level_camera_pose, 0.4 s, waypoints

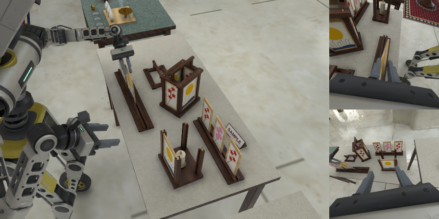R -164 689 526, 66 57 49, 60 0 -80, 59. L -184 937 1119, 28 68 -68, -93 2 -36, 18. Base. Camera 1860, 0 74 67, 100 0 0
R459672382566557549560500420059 L454734530528568432407502464018 B500500500

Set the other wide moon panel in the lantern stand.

L454731530528568432407503464000
